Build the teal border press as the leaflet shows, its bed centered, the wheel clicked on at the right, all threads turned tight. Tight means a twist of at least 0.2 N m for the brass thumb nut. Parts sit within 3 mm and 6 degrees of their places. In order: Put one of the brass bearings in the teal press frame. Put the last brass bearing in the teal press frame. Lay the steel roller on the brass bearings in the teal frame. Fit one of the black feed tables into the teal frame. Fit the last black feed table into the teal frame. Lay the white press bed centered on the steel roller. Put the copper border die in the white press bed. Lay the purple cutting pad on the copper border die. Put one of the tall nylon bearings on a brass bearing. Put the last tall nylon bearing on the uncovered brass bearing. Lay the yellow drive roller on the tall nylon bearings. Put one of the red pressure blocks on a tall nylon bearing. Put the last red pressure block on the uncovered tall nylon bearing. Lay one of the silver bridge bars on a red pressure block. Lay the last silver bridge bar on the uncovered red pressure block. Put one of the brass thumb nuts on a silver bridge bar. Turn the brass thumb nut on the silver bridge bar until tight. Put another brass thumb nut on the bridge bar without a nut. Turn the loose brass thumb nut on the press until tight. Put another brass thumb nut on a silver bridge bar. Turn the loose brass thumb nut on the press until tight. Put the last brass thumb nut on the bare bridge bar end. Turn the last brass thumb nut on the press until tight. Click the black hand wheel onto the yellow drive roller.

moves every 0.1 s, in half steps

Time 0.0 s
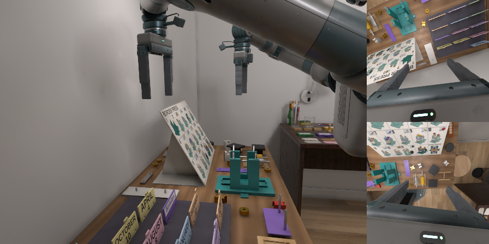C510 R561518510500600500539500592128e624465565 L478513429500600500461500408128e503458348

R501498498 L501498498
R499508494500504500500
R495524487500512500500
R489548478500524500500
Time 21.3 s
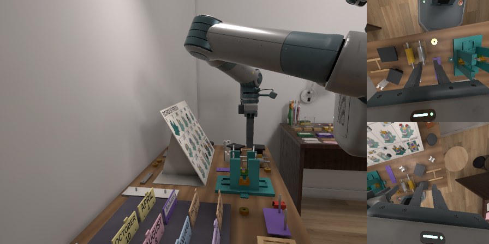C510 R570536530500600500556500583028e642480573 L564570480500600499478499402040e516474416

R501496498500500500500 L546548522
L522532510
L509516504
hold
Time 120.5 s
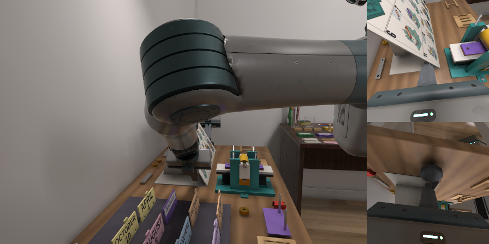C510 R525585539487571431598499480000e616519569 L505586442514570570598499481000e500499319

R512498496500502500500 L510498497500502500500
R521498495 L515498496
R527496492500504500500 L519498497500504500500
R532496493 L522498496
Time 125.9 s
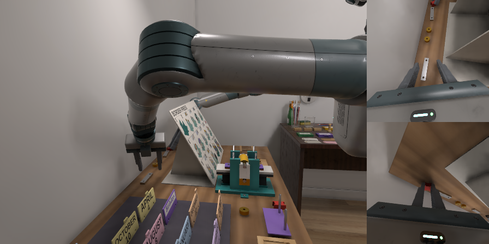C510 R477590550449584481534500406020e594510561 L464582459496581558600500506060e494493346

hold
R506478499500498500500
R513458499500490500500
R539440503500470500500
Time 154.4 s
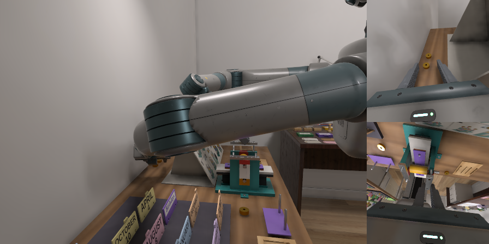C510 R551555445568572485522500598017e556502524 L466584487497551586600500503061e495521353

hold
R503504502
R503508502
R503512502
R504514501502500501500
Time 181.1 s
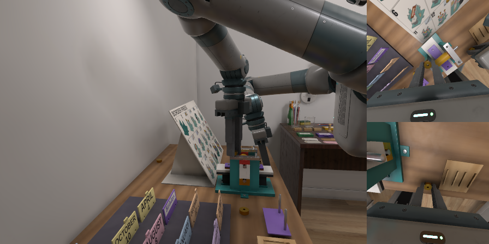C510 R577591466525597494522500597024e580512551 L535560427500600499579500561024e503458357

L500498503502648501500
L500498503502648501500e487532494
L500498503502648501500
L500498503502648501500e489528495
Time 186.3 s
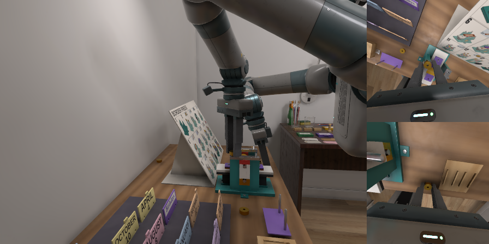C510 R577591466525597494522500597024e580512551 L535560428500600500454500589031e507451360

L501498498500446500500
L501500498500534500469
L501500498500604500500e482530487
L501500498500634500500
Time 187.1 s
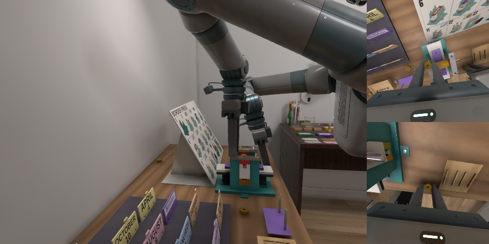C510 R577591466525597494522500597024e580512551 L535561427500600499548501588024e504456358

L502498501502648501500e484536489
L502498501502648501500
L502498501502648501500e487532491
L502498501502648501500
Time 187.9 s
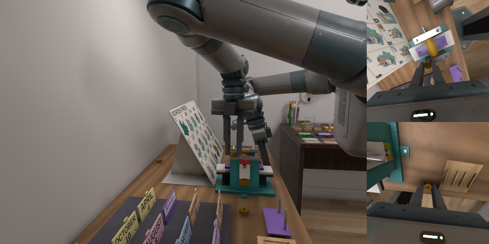C510 R577591466525597494522500597024e580512551 L535561427500600500588500453024e500466356

L502498501500648500500e491526496
L503498500500648500500
L503496500500648500500
L503496500500648500500e492526497
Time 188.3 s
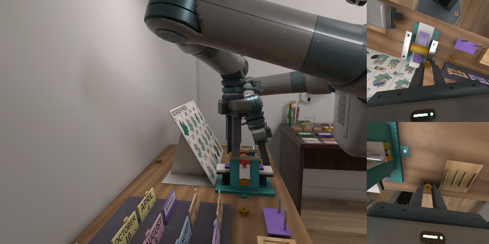C510 R577591466525597494522500597024e580512551 L535561428500600500514500401024e498470355

L503496500500648500500
L503496500500648500500e494520498
L503496500500648500500
L503496500500648500500e494524498
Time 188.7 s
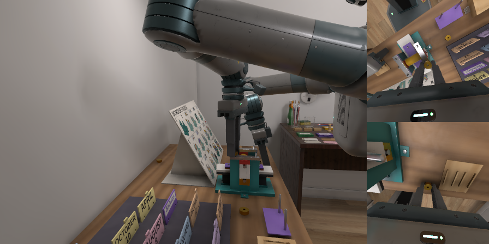C510 R577591466525597494522500597024e580512551 L535561428500600500436500423024e497474355

L503496500500648500500
L503496500502648501500e497518498
L503496500502648501500
L501496498502640501500
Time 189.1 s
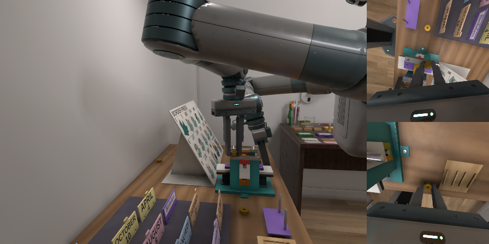C510 R577591466525597494522500597024e580512551 L535561428500600500400500495024e496477354

L501496498500602500500
hold
L501496498
hold
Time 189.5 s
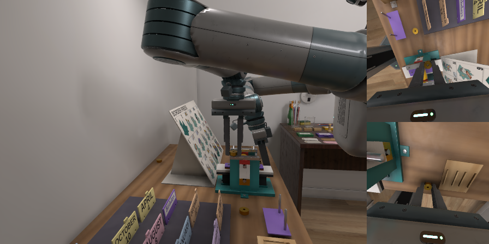C510 R577591466525597494522500597024e580512551 L535561428500600500404500529024e496480354

hold
hold
L501496498500456500510e503490500
L501496498500410500506
L501498498500374500500e504480501
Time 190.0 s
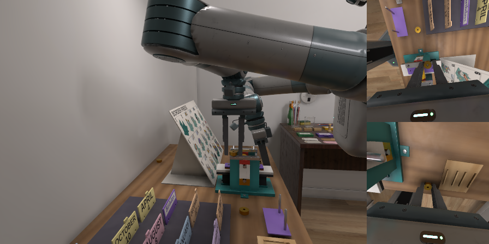C510 R577591466525597494522500597024e580512551 L535560428500600500401500510030e496478354

L504500498500360500500
L503498500500356500500e505480503
L503498500500356500500
L503498500501356498500e506480502
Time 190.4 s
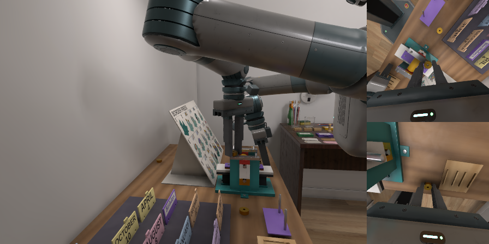C510 R577591466525597494522500597024e580512551 L535561428500600500423500436030e497475355

L501498498501356498500
L501498498501356498500e507478500
L504500498501356498500
L503498500500356500500e507478505
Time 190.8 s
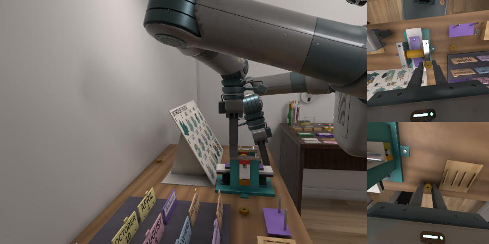C510 R577591466525597494522500597024e580512551 L535561428500600500493500400030e498472355

L503498500500356500500
L503498500498356499500e507476505
L503498500501354498500
L501498498501354498500e509474501
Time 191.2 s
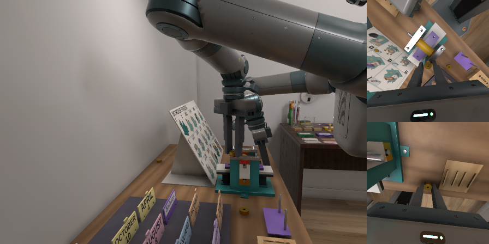C510 R577591466525597494522500597024e580512551 L535561428500600500568500427030e499468356

L501498498500356500500
L501498498500356500500
L503498500500356500500e510476507
L503498500500356500500
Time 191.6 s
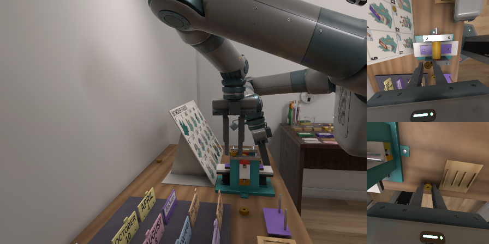C510 R577591466525597494522500597024e580512551 L535560428500600500600500499030e501464356

L501498498500356500500e513470506
L501498498500356500500
L501498498500354500500e513470506
L503498500500354500500
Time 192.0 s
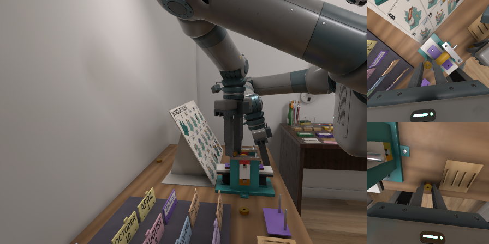C510 R577591466525597494522500597024e580512551 L535560428500600500576500565030e503459357

L503498500500370500500
L503498500500446500500e505490503
L501500498500532500470
L501500498500600500500e489522495
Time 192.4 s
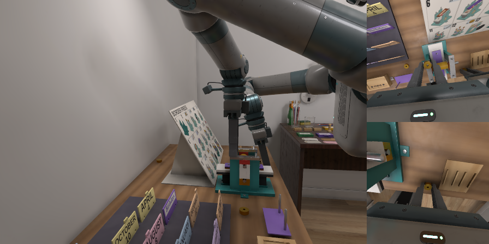C510 R577591466525597494522500597024e580512551 L535560428500600500529500596030e504456358

L502498501502630501500
L502498501502640501500
L502498501502644501500e485534490
L502498501500644500500
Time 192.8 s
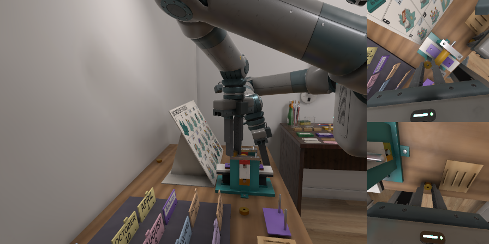C510 R577591466525597494522500597024e580512551 L535560427500600500584500555024e502461357

L502498501500644500500e487530491
L502498501500642500500
L502498501500642500500e489528495
L502498501500642500500
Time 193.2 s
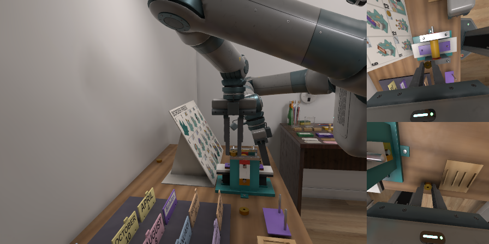C510 R577591466525597494522500597024e580512551 L535561427500600499597500478024e500465356

L502498501500644500500e489528492
L502498501500644500500
L503498500500644500500e490526493
L503498500500642500500
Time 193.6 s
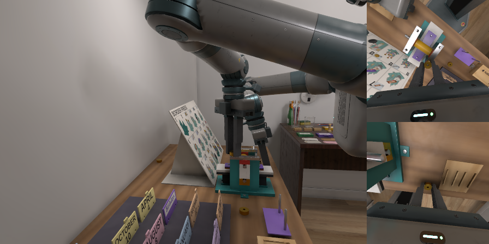C510 R577591466525597494522500597024e580512551 L535561428500600499542500409024e499470355

L503498500500642500500e492524494
L503498500500644500500
L503498500500644500500e493522495
L503498500500644500500
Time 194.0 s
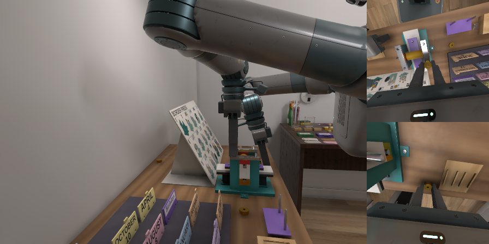C510 R577591466525597494522500597024e580512551 L535561428500600500464500407024e497473355

L503498500500636500500e493520495
L503498500500598500500
L503498500500558500500
hold
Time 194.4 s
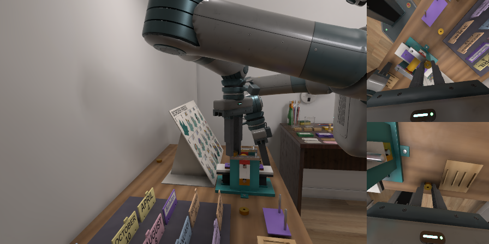C510 R577591466525597494522500597024e580512551 L535561428500600500418500442023e497476355

hold
hold
hold
L503498500500504500510
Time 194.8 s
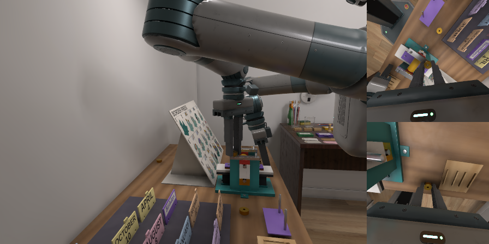C510 R577591466525597494522500597024e580512551 L535561428500600499416500445023e497476355

L503498500500504500509
hold
hold
L501488498
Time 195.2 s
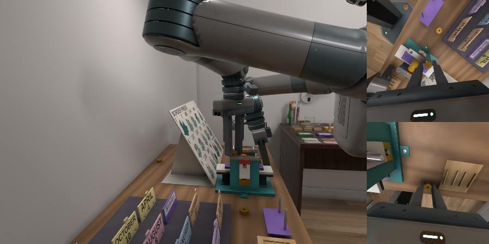C510 R577591466525597494522500597024e580512551 L535560428500600499416500447032e497476355

L501468498
L495450497500492500500
L485442494498480499500
L470452491495460497500e508472474
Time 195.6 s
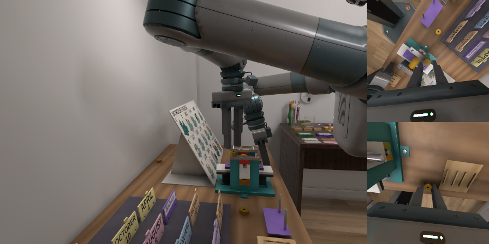C510 R577591466525597494522500597024e580512551 L534554427500600499418500443032e498472353

L452476486491438491500e506488470
L435500484489420488500e501504467
L425516482489406485500e497522459
L421524481490398483500e496528453
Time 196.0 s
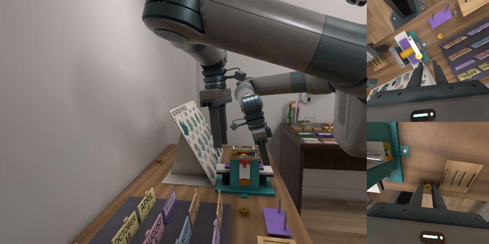C510 R577591466525597494522500597024e580512551 L523553425509599495452500412032e498471347

L419526483494394481500e498530447
R503488500 L419526487497394481500
R503470500 L416522495500396478500
R501442498500498500500 L418520506503400475500
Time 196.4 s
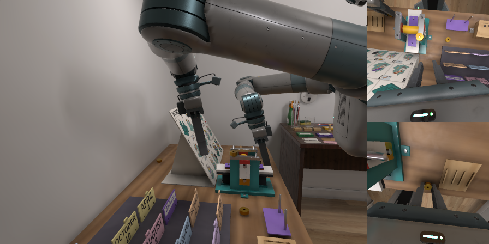C510 R577588466525597494522500597024e580511551 L510557423522597503510500401032e498477339

R498412496500494500500e491432496 L416518519507402473500
R489390488500482500500e475416483 L417514535511406471500e498532479
R478380475500462500500e455408459 L417512549516410470500e497544476
R464386458500440497500e431418432 L418506565523414470540e497550481
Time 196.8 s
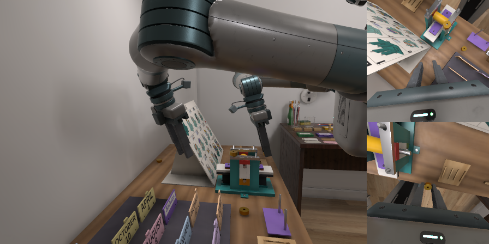C510 R575571464525597497510500600024e577499549 L496560429532592523560499420032e498483333

R450402443501418498500e411432404 L419504577531420470540e494562484
R438420432501404498500e404448386 L418498589536424474540e494558491
R433434429500396500500e408462377 L417496598540428474511e495558494
R435448432500400500500e423470387 L419496605541430480500
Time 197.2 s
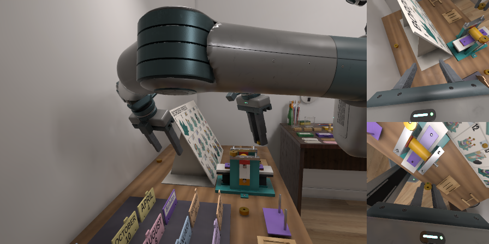C510 R564558453524597511458500591024e562489532 L482560444530579553588499452076e497492331

R445458442500412500500 L422500611541434483500
R458476456500434500500 L434506615537442489500
R472496471499456502500 L451516615531454495500
R486510485499474502500 L472526610521468498500
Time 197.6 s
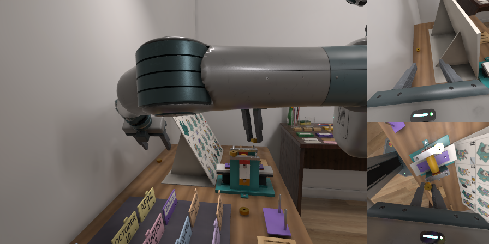C510 R557555445518596519428500569024e554486518 L471562461514566574598499482076e496500334

R495510494 L489534602512480501500
L501538596
L509540592500494503500
L512542587
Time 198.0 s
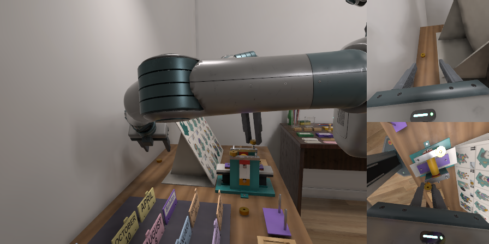C510 R557556445517597519426500567024e553488516 L470569477509564577599500488076e494504346

L514544585
L515544584497498500500e500518590
L513542582
L509538577497494500500
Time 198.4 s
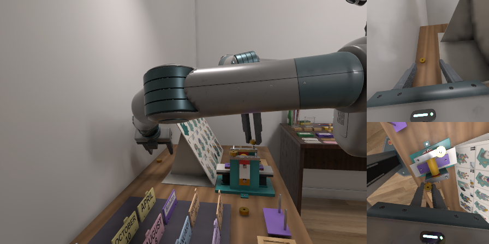C510 R557556445517597519426500567024e552487516 L472576490509564576599499489076e493507360

L507534566499492502500
L503522548499492502500
hold
hold
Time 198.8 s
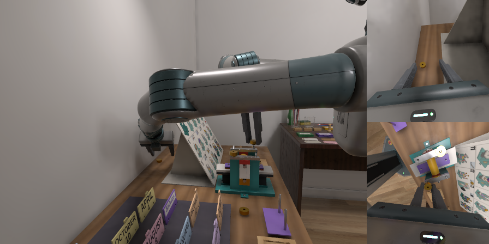C510 R557556445517597519426500567024e552487516 L472580498506565576600500493076e494508370

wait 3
L504498501
hold
L504498501
hold
hold
R503506500
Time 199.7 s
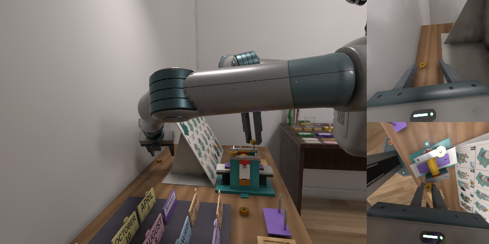C510 R557556445517597519426500567024e552487516 L472580498505565576600500493076e494508370

R503512500501500498500
R503516500
R503518500
R503514500
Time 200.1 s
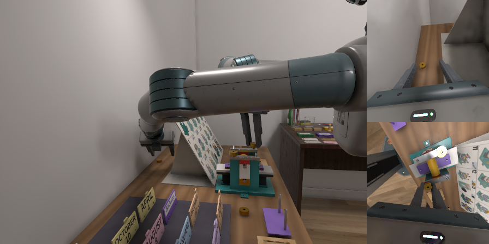C510 R557559445518596520426500567025e552489516 L472580498505565576600500493076e494508370

hold
hold
R501502498499500502510
hold
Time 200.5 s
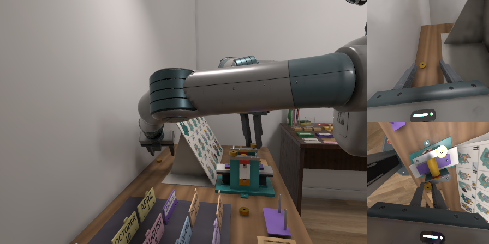C510 R557559445518596520426500567035e552490516 L472580498505565576600500493076e494508370

hold
R503498500500500500500
hold
R503498500494498505500
R501500498488494511500
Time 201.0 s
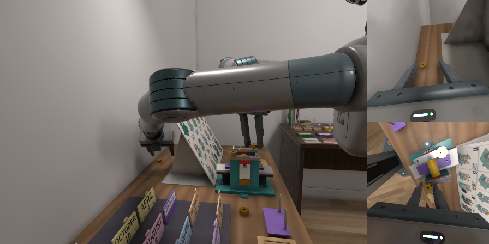C510 R557560445516597518425500566034e552490516 L472580498505565576600500493076e494508370

R500502500479480517500
R500502500475464519500
R500502500473446518500
R501502498475436514500e530526551
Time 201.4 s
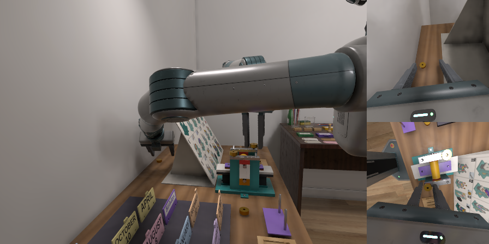C510 R556560445504600506413501549034e556493524 L472580498505565576600500493076e494508370

R501502498481438509500
R501502498488450506465
R501500498495468504500 L503496500
hold
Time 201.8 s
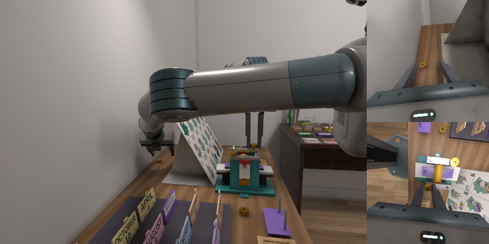C510 R556561445500600500403500526024e559496529 L472580498505565576600500493076e494508370

hold
R501498498500498500500
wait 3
R503500500500544500500
R503500500500588500500
